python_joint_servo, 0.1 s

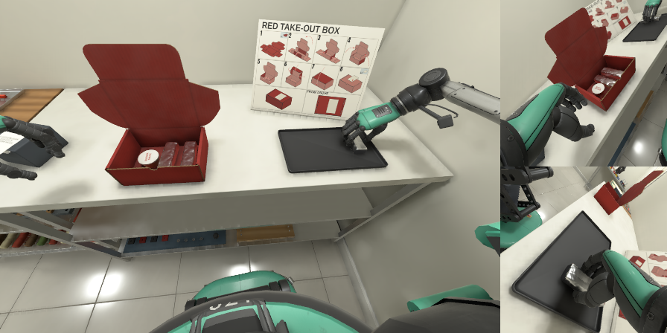R joints 75 75 -76 69 125 -79 -100, 480 -455 24, 11 -1 -99, 8 100 0, 37, tips 15 20 125, 21 72 126, 4 71 125, -13 71 122, -27 74 110. L joints 4 57 29 115 92 -87 -15, 417 348 152, -3 -23 -97, -83 55 -11, 41, tips 14 -19 125, 21 -75 126, 4 -75 125, -12 -75 122, -28 -76 109. Torso joints 245. Base. Head -11 46. Camera 131 -15 429, 59 -13 -79, -18 -98 2
right.servo_j([1.309, 1.303, -1.321, 1.208, 2.182, -1.378, -1.750])
right.gripper.move(0.037)
right.move_thumb(0.015, 0.020, 0.125)
right.move_index(0.021, 0.072, 0.126)
right.move_middle(0.004, 0.071, 0.125)
right.move_ring(-0.013, 0.071, 0.122)
right.move_little(-0.027, 0.074, 0.110)
left.servo_j([0.074, 0.993, 0.506, 2.006, 1.607, -1.518, -0.263])
left.gripper.move(0.041)
left.move_thumb(0.014, -0.019, 0.125)
left.move_index(0.021, -0.075, 0.126)
left.move_middle(0.004, -0.075, 0.125)
left.move_ring(-0.012, -0.075, 0.122)
left.move_little(-0.028, -0.076, 0.109)
torso.move(0.245)
base.move(0.000, 0.000, 0.000)
head.move(-0.185, 0.797)

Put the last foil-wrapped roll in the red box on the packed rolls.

right.servo_j([1.309, 1.303, -1.321, 1.207, 2.182, -1.378, -1.750])
right.gripper.move(0.022)
right.move_thumb(0.015, 0.023, 0.123)
right.move_index(0.021, 0.071, 0.125)
right.move_middle(0.004, 0.073, 0.125)
right.move_ring(-0.013, 0.069, 0.122)
right.move_little(-0.027, 0.071, 0.110)
left.move_thumb(0.015, -0.019, 0.125)
left.move_index(0.021, -0.075, 0.125)
left.move_little(-0.028, -0.077, 0.109)
head.move(-0.188, 0.797)
